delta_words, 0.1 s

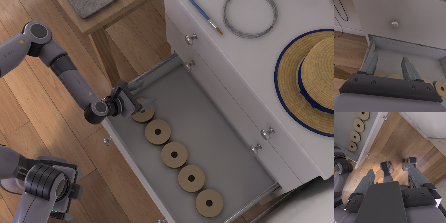R -265 1022 125, 0 100 0, -17 0 -98, 94. L -105 1285 492, 68 54 50, 59 1 -81, 65. Camera 1568, -3 95 31, 100 3 0

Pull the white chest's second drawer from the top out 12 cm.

R right 0 L right 40 up 16 away 28 tipaway 2 tipright 4
